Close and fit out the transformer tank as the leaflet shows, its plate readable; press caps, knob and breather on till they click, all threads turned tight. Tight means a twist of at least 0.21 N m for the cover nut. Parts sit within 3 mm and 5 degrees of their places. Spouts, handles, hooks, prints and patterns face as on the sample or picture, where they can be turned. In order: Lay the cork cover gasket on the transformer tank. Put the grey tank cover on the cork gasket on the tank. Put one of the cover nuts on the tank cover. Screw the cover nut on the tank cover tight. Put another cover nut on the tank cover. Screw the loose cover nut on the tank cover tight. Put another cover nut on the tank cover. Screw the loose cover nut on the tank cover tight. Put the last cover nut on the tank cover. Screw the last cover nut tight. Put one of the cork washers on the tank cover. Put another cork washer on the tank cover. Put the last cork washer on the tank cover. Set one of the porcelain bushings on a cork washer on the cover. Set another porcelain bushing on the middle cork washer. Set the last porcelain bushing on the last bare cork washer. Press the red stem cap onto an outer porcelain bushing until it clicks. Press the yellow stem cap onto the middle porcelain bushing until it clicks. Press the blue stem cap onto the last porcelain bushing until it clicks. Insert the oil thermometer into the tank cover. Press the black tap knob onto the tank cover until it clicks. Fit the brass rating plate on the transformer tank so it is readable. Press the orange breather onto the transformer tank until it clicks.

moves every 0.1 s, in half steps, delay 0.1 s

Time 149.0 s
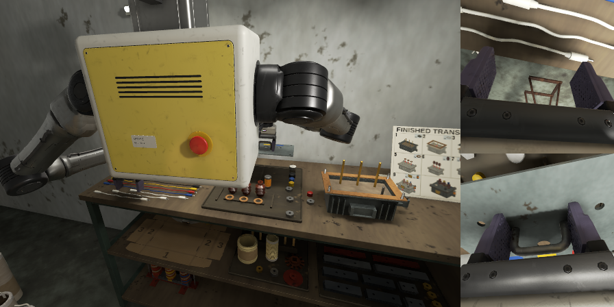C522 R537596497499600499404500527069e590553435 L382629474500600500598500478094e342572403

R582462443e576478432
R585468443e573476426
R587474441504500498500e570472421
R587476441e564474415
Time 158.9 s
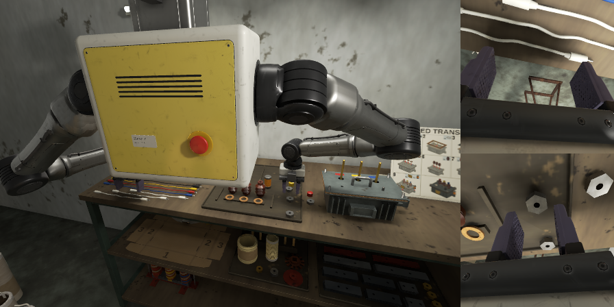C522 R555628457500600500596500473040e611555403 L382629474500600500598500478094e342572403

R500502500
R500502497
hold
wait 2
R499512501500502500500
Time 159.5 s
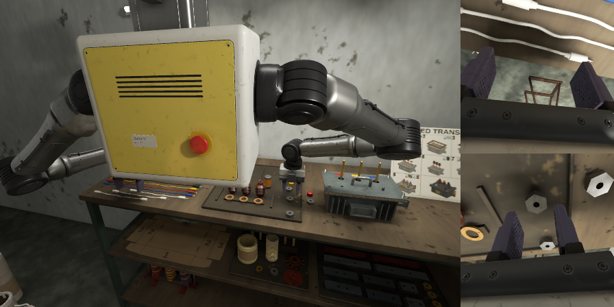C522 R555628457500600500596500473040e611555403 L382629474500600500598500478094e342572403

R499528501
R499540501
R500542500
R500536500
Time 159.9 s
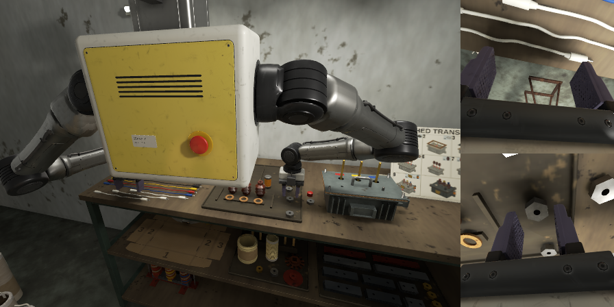C522 R555634457500600500596500472040e609559404 L382629474500600500598500478094e342572403

R500526500
hold
R500502500501502501500
R500500500501502501460
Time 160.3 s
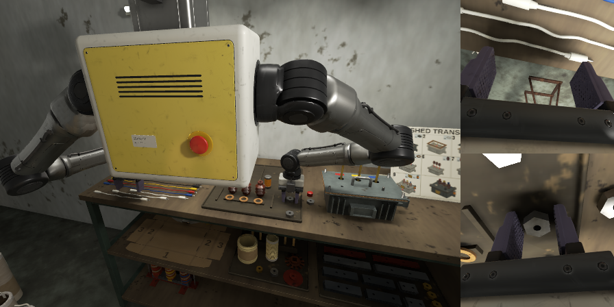C522 R555639457500600500596500471040e608560404 L382629474500600500598500478094e342572403

R500500500500500500500
hold
hold
hold
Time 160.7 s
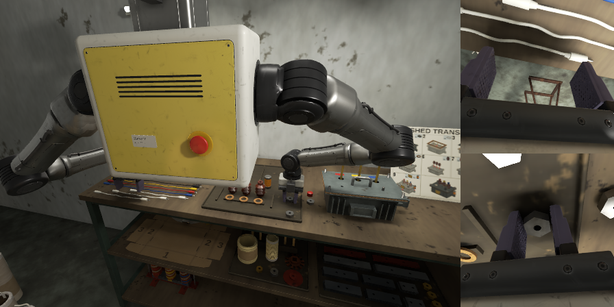C522 R555639457500600500596500471028e608560404 L382629474500600500598500478094e342572403

hold
hold
hold
R500484500
R500466500
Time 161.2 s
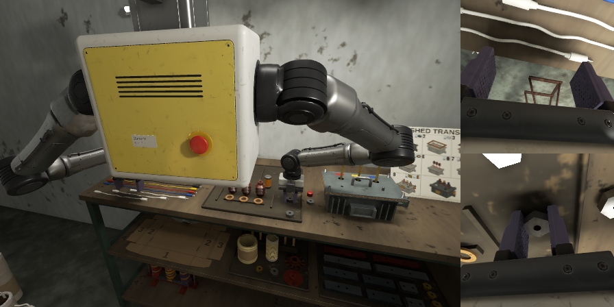C522 R554638457500600500596500472027e608560404 L382629474500600500598500478094e342572403

R507442498
R512422492500498500500
R523412483500488500500
R537416474500478500500
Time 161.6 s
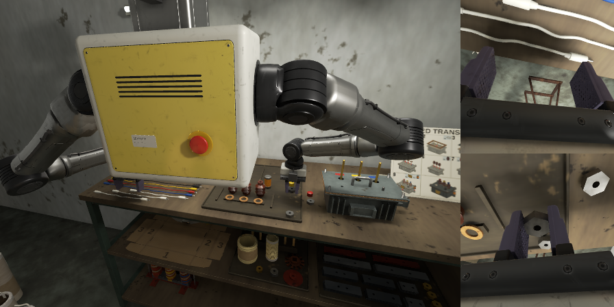C522 R557622455500600501597500475027e613552400 L382629474500600500598500478094e342572403

R552426464500470500500
R562438456499466499500
R570448450499466499500
R574456449500466500500
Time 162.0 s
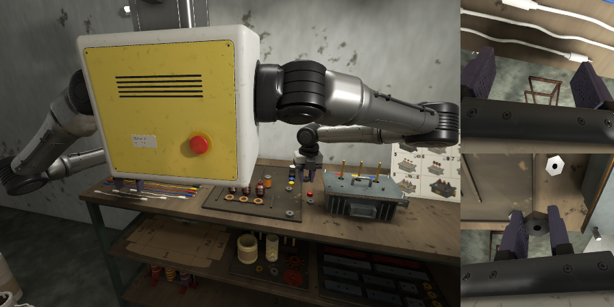C522 R570608446500600501600500499027e621539387 L382629474500600500598500478094e342572403

R573462450500466500500
R565470456500470500500
R543492471500478500500
R522512485500488500500
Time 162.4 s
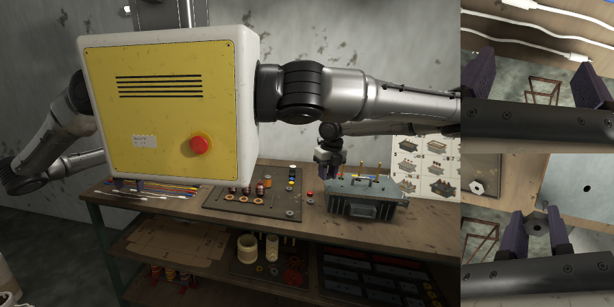C522 R584602437500600501598500521027e625529371 L382629474500600500598500478094e342572403

R507514495
R501506499500498500500
hold
hold
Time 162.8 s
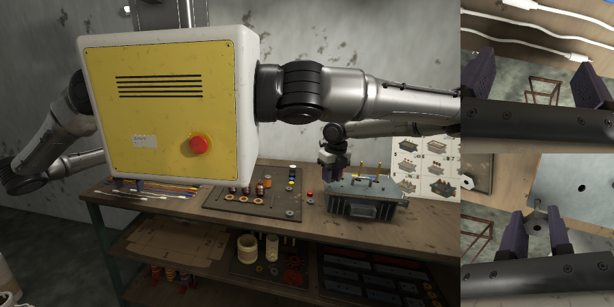C522 R584604436500600501597500523027e625529371 L382629474500600500598500478094e342572403

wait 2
R500502500
R500506500
R500510500499500499500
R500512500
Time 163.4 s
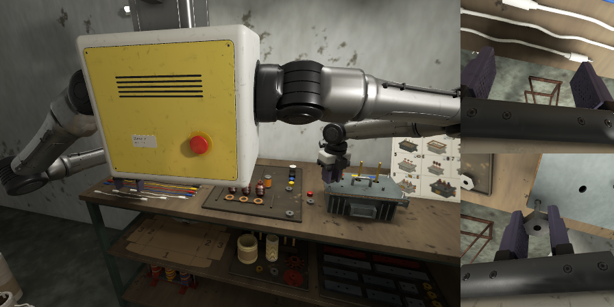C522 R584605436500600501597500523027e624530371 L382629474500600500598500478094e342572404

R500512500
R500512500499500501500
R500510503
R500510503
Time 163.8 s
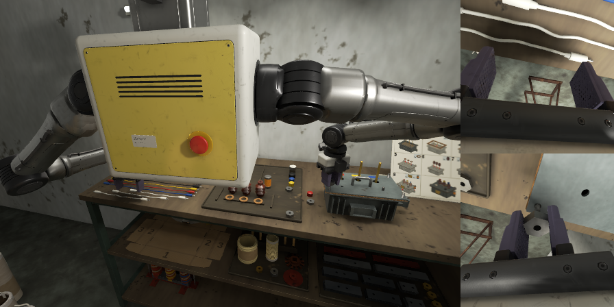C522 R584608436500600500597500523027e624531372 L382629474500600500598500478094e342572403

R500510500
R500510497
R500512500
R500512500
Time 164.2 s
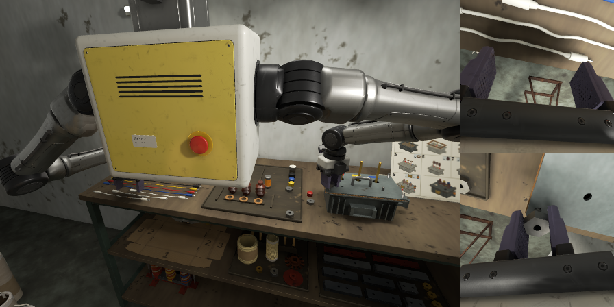C522 R584610436500600500597500523027e624532373 L382629474500600500598500478094e342572403

R500510500
R500510500
R501510501
R500500500
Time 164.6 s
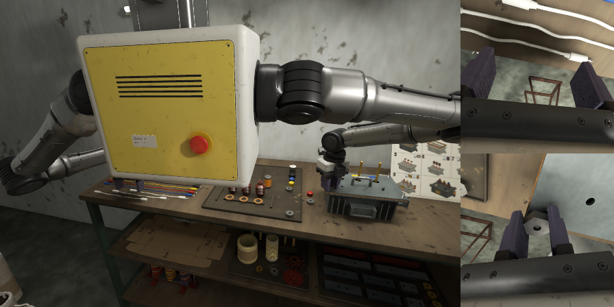C522 R584612436500600500597500523027e624532373 L382629474500600500598500478094e342572403

hold
hold
hold
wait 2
R500500500500548500500
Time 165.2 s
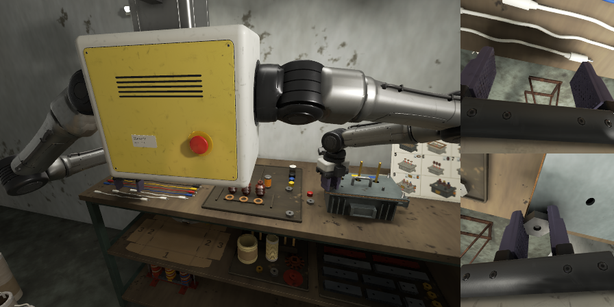C522 R584612436500600500597500523027e624532373 L382629474500600500598500478094e342572403

R500500500500596500500
R500500500500614500500
R499500501500614500500
R499500501500614500500
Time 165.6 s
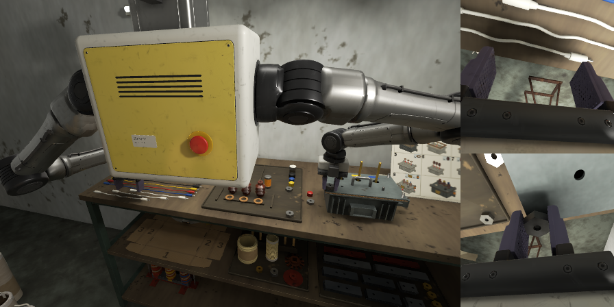C522 R584612436500600500580500440027e624533372 L382629474500600500598500478094e342572404

R499500501500614500500
R499500501500616500500
R499500501500616500500
R499498501500614500500
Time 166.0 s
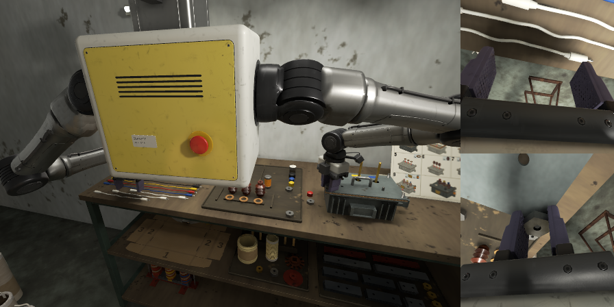C522 R584612436500600500506500400027e624534372 L382629474500600500598500478094e342572403

R499498501500614500500e501498499
R499498501500614500500
R499498501500616500500
R499498501500616500500
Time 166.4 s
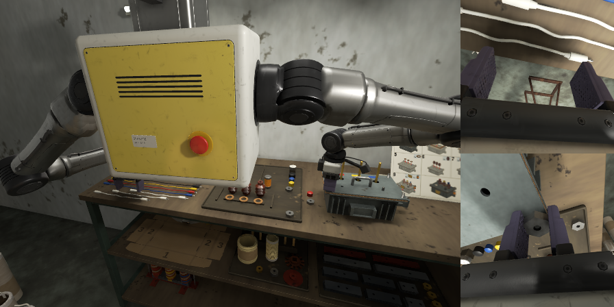C522 R584612436500600500428500431027e624535372 L382629474500600500598500478094e342572404

R499498501500614500500
R499498501500614500500
R500498503500616500500
R500498503500616500500e501496501
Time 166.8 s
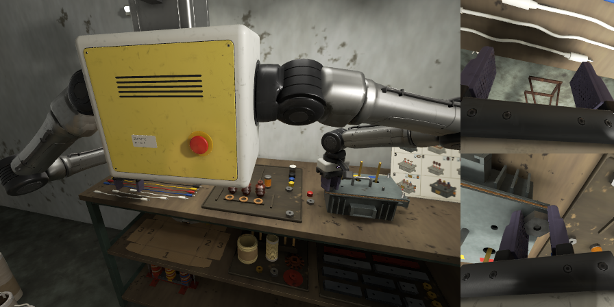C522 R584612436500600500400500498027e623536371 L382629474500600500598500478094e342572403

R500498503500616500500
R500498503500614500500
R500498503500614500500
R500498503500616500500
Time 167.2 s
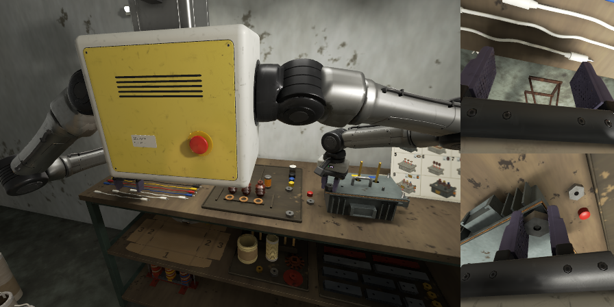C522 R584612436500600500433500575027e623536371 L382629474500600500598500478094e342572403

R500498503500616500500
R500498503500616500500
R501498501500614500500
R501498501500614500500
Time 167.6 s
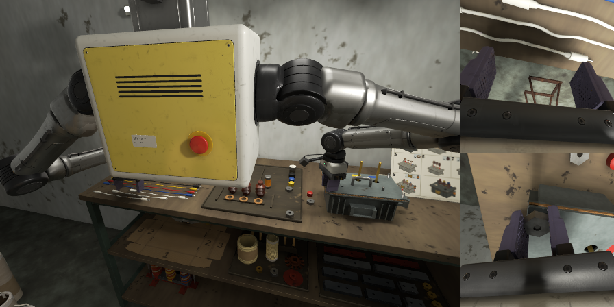C522 R584612436500600500524500597027e623537370 L382629474500600500598500478094e342572403

R501498501500608500510
R500498503500574500500
R500498503500536500500
hold
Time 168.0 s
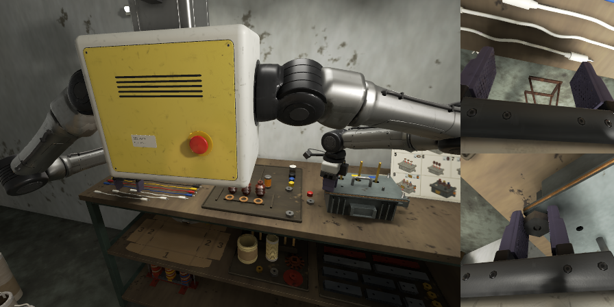C522 R584612436500600500564500577028e623538370 L382629474500600500598500478094e342572403

R500498500
hold
hold
hold
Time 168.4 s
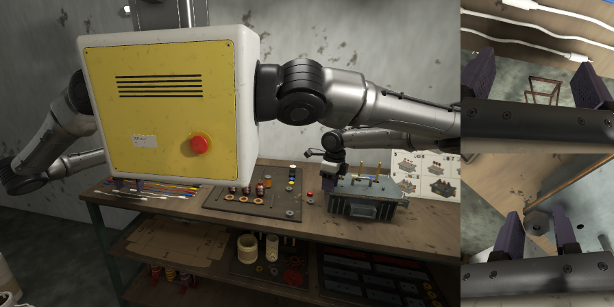C522 R584612436500600500565500576037e623538370 L382629474500600500598500478094e342572403

hold
R500500500500452500500e502494504
R500502500500404500500
R501502501500388500500
R500502500500386500500
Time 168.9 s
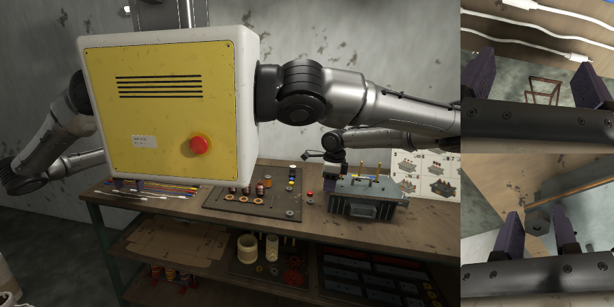C522 R584612436500600500524500597037e623537371 L382629474500600500598500478094e342572403

R500502500501384501500
R500500500501384501500
R500500500500386500500
R500500500500386500500
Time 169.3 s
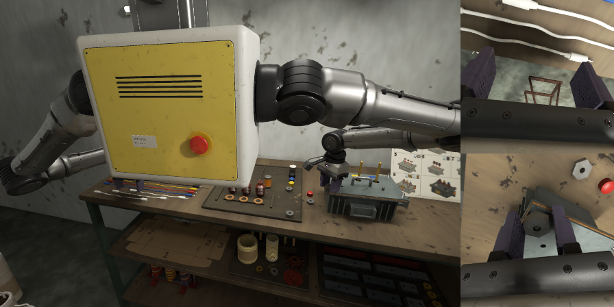C522 R584613436499600500442499582037e623537371 L382629474500600500598500478094e342572403

R500500500500384500500e502490507
R500500500500384500500
R501500501500384500500
R500500500499384499500
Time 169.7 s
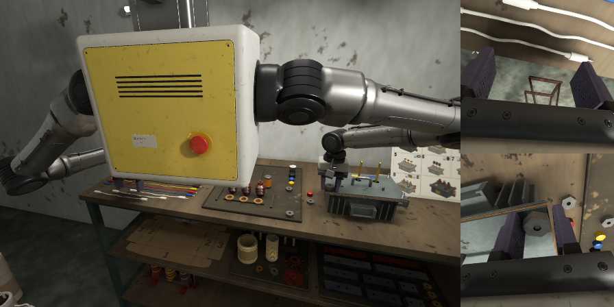C522 R585613436500600500400500498037e623535372 L382629474500600500598500478094e342572403

R499500499500384500500
R499500499500386500500
R500500500500386500500
R501500501500384500500
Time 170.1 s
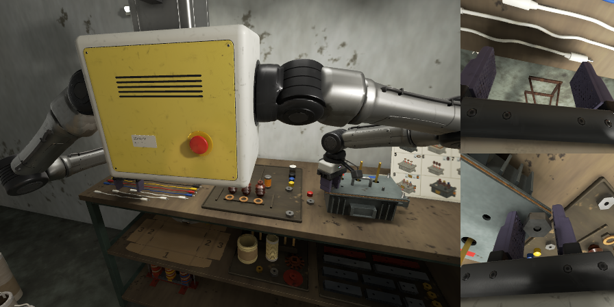C522 R584613436500600500428500431037e624535372 L382629474500600500598500478094e342572403

R500500500500384500500
R500500500500384500500
R500500500500384500500
R500500500500386500500
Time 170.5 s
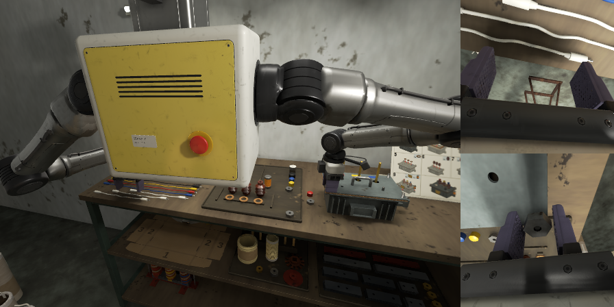C522 R584613436500600500518500402037e624535372 L382629474500600500598500478094e342572403

R500500500500386500500e502492504
R500500500500384500500
R501498501500384500500
R500500500500392500463
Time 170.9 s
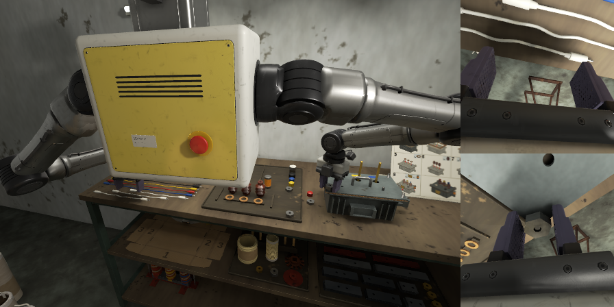C522 R584613436501600500586499449037e624533373 L382629474500600500598500478094e342572403

R500500500500428500500
R500500500500466500500
R500500500500488500500
hold
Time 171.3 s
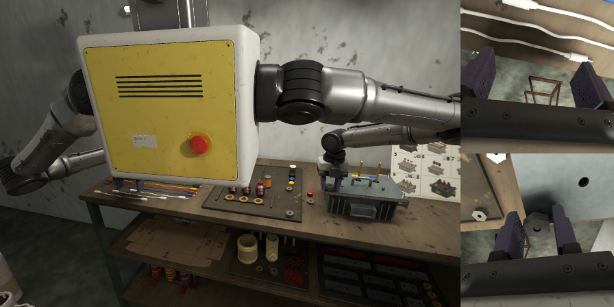C522 R584613436500600500598500482028e624533373 L382629474500600500598500478094e342572403

hold
hold
hold
hold
R500500500500548500500
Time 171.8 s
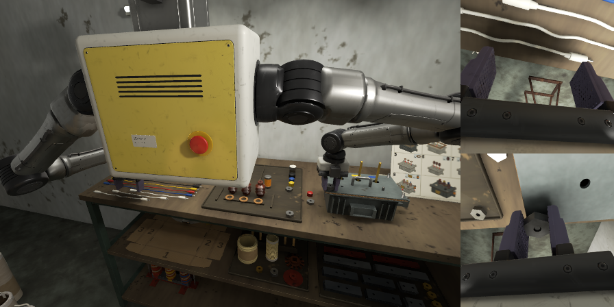C522 R584613436501600500598500482027e624533373 L382629474500600500598500478094e342572403

R500500500500596500500
R500500500500614500500
R500500500500616500500
R500500500500616500500e501498499
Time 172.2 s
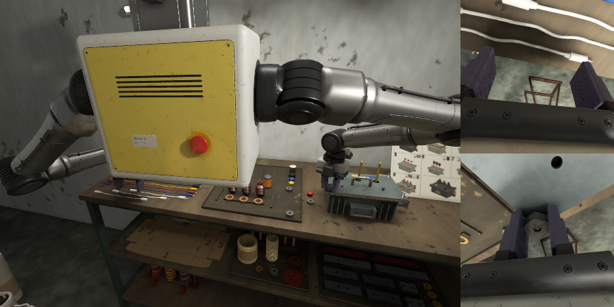C522 R585613436500600500557500418027e624534372 L382629474500600500598500478094e342572403

R500500500500614500500
R500500500500616500500
R500500500500616500500
R499500501500614500500
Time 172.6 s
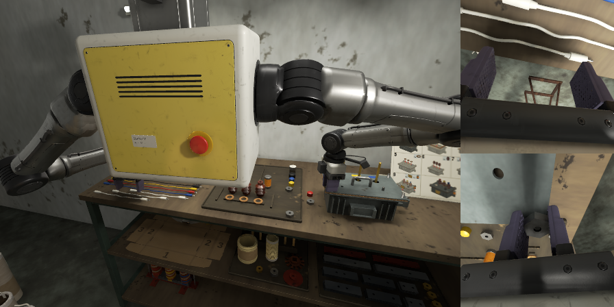C522 R585613436500600500475500403027e624535372 L382629474500600500598500478094e342572403

R499500501500616500500
R499500501500616500500
R499500501500616500500
R500500503500616500500e500498503
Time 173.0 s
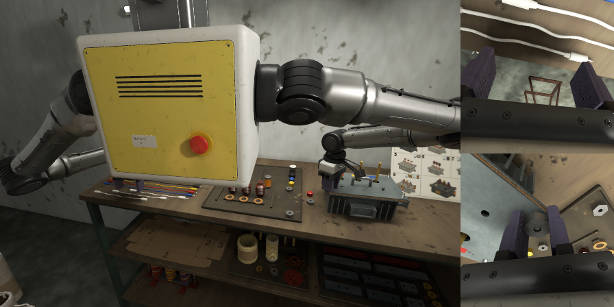C522 R584613436500600500410500456027e623536371 L382629474500600500598500478094e342572403

R500500503500614500500
R500498503500614500500
R500498503500616500500
R500498503500616500500
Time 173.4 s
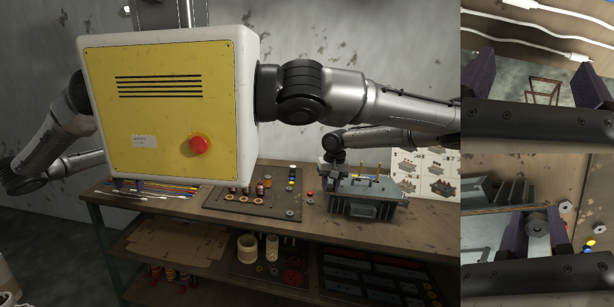C522 R584613436499600500413500549027e623536371 L382629474500600500598500478094e342572403

R500498503500616500500
R501498501500616500500
R501498501500616500500
R501498501500616500500
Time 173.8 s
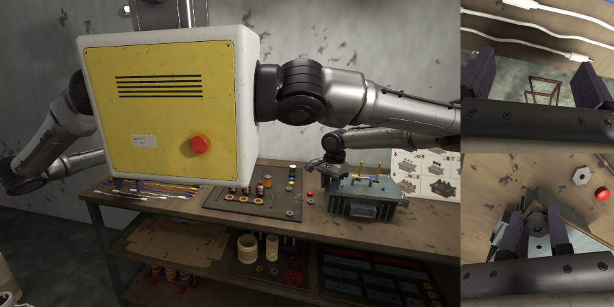C522 R584613436500600500470500595027e623537370 L382629474500600500598500478094e342572403

R501498501500616500500
R501498501500614500500e500500500
R501498501500608500510
R503498500500574500500
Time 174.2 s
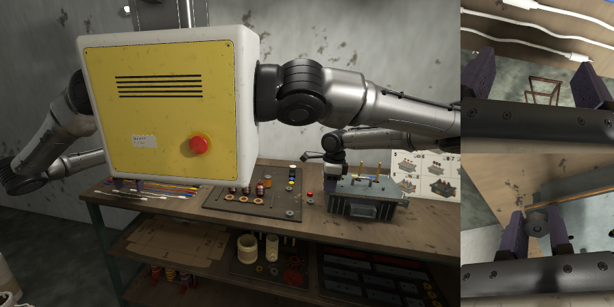C522 R584613436500600501557500582027e623538370 L382629474500600500598500478094e342572403

R503498500500536500500
hold
hold
hold
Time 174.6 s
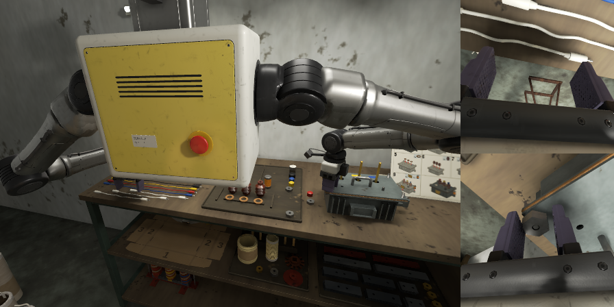C522 R585612436500600501565499576037e623538370 L382629474500600500598500478094e342572404

hold
hold
R500500500500452500500
R500500500500404500500
R500502500500388500500
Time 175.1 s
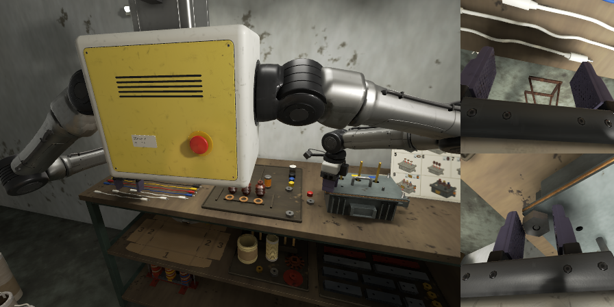C522 R584613436500600501544499590037e623537370 L382629474500600500598500478094e342572403

R500502500500386500500
R499500501500384500500
R500500500500384500500e502490507
R500500500500384500500
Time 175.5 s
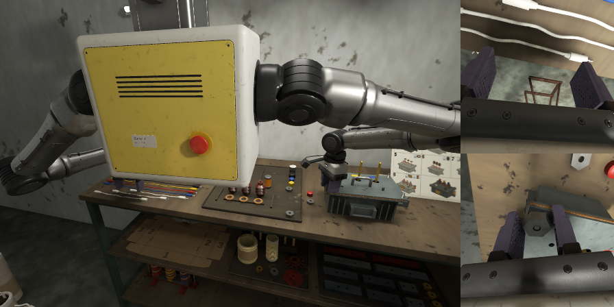C522 R584613436500600500461500592037e623536371 L382629474500600500598500478094e342572403

R500500500500384500500
R499500499500386500500
R500500500500384500500
R500500500500384500500
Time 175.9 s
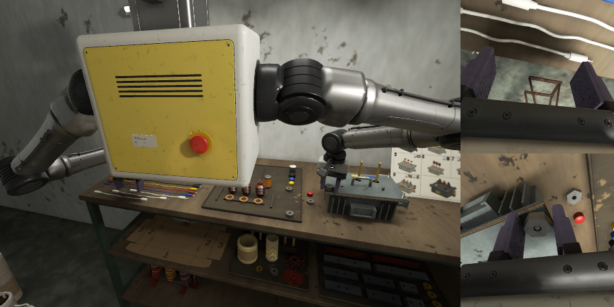C522 R584613436500600500402500520037e623536371 L382629474500600500598500478094e342572403

R500500500499384499500
R500500500500384500500
R500500500500386500500
R500500500500386500500
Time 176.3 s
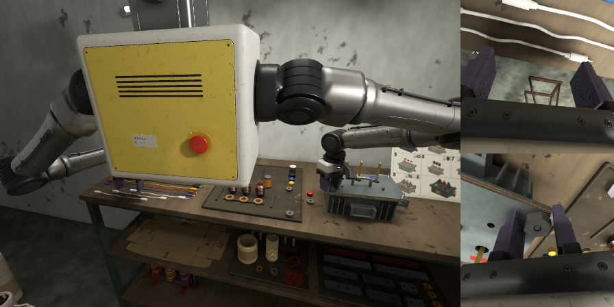C522 R584613436500600500415500447037e623535372 L382629474500600500598500478094e342572403

R500500500500384500500
R500500500500384500500
R500500500500386500500e503488506
R500500500500386500500
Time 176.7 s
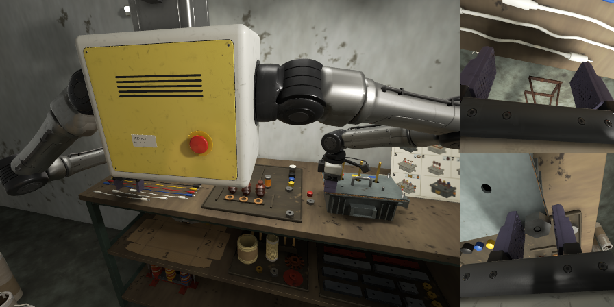C522 R584613436500600500485500401037e624534372 L382629474500600500598500478094e342572403

R501498501500384500500
R500500500500384500500
R500500500500384500500
R500500500500384500500
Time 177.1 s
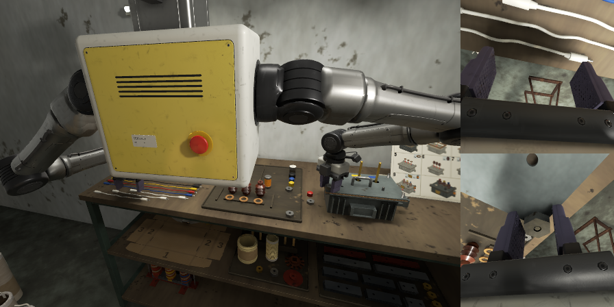C522 R584613436501600500566500424037e624533373 L382629474500600500598500478094e342572403

R500500500500392500463
R500500500500428500500
R500500500500466500500
R500500500500488500500
